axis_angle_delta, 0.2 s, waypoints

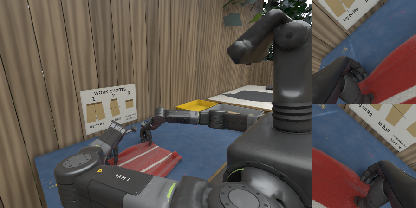R 695 -127 17, 2 1 -100, 100 0 2, 39, tips 14 15 125, 21 69 126, 4 69 125, -13 68 122, -27 69 109. L 684 108 17, 2 0 -100, -100 0 -2, 39, tips 14 -13 124, 21 -66 126, 4 -68 125, -13 -69 121, -28 -73 109. Base. Camera 15 406 491, 71 -65 -26, -68 -73 -3

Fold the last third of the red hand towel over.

right position: 0.0 -0.1 -0.5; rotation: -0.93 0.16 -0.34 0.1; gripper: 2.6; thumb: 0.1 0.8 0.0; index: 0.0 -0.6 0.0; middle: 0.0 -0.5 0.0; ring: 0.0 -0.5 0.0; little: 0.0 -0.5 0.0
left position: 0.0 0.1 -0.4; rotation: 0.13 -0.97 0.23 0.2; gripper: 3.3; thumb: 0.1 0.0 0.0; index: 0.0 0.7 -0.1; middle: 0.0 0.5 0.0; ring: 0.0 0.5 0.0; little: 0.0 0.5 0.0
base: 0.0 0.0 0.0
